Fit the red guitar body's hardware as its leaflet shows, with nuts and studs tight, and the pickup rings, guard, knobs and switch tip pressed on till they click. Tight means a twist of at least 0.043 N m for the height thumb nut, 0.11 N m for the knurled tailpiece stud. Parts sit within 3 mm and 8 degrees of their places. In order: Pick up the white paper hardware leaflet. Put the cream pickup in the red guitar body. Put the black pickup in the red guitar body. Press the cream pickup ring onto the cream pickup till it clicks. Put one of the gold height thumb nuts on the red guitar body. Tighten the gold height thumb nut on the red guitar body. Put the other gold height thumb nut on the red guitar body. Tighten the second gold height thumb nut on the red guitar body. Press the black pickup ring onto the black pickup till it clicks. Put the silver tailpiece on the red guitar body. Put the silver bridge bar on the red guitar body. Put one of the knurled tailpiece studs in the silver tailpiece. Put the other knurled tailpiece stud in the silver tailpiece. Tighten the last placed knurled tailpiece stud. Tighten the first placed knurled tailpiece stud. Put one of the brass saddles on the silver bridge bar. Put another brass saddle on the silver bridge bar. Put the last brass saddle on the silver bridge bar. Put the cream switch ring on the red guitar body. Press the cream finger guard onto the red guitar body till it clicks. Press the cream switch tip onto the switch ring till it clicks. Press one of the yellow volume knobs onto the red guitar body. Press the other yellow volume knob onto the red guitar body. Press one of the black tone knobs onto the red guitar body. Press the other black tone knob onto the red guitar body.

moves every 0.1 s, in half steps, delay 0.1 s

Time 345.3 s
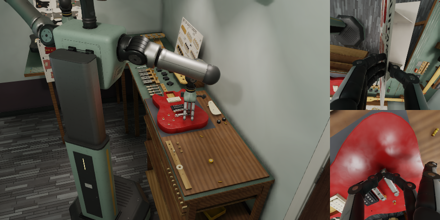C536 R543761610499600493487493401003t500486644i523594636m500507645r477595636e555662549 L351681702497600506459493591000t500509644i523494646m500494646r477494646e299601649

Ri500505496m500495498r500503498
Rt500501499i500506495m500499499
Rt500497500i500506495m500507500r500507494
Rt500494501i500507494m500511501r500505496
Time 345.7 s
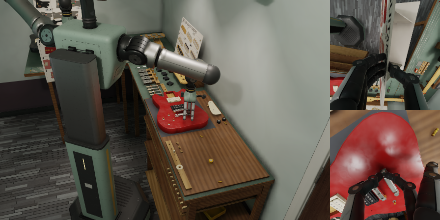C536 R543761610499600493487493401003t500486644i523596635m500507645r477597634e555662549 L351681702497600506459493591000t500509644i523494646m500494646r477494646e299601649

R501500497t500494501i500507494m500511502r500504496
Ri500504496m500510502
R501498497500490500500i500502498r500502498
R499500498500452500500m500501500r500502498
